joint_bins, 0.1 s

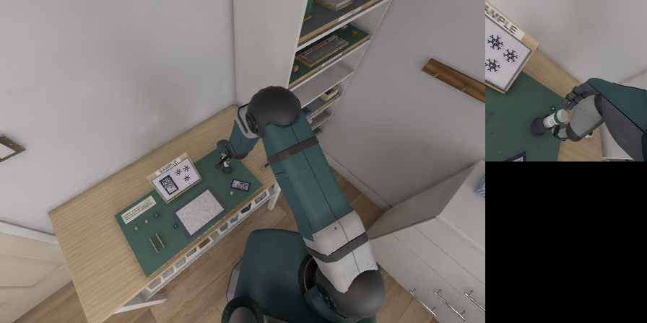R joints -42 56 105 -17 0, 468 394 146, 0 -1 -100, 74 68 -1, 45, tips 15 17 124, 21 77 125, 4 77 125. Torso joints 836. Base. Camera 5 190 971, 49 13 -86, 25 -97 0

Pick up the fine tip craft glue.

128 130 127 127 128 121 128 128 128 128 128 128 128 128 128 128 128 128 128
